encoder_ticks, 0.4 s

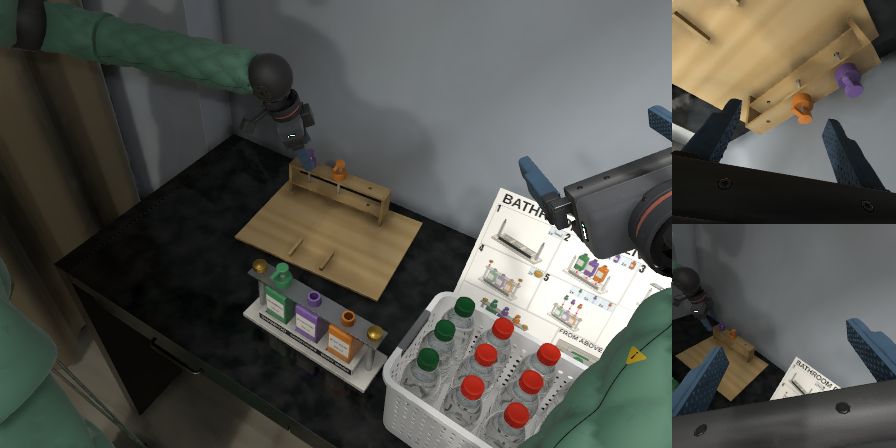R joints 1 36 40 126 -84 78 -56, 582 -511 630, 71 67 -21, 68 -59 43, 110. L joints 55 34 -77 102 44 -73 26, 777 42 228, 35 -13 -93, 64 76 14, 76. Torso joints 910. Base. Camera 129 -574 896, 55 44 -71, 66 -75 5
2061,2452,2506,3481,1095,2936,1416,110,2672,2429,1169,3207,2545,1218,2349,76,910,0,0,2048

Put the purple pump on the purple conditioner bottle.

2061,2452,2507,3482,1096,2936,1416,110,2654,2371,1272,3027,2673,1082,2642,76,909,0,0,2048
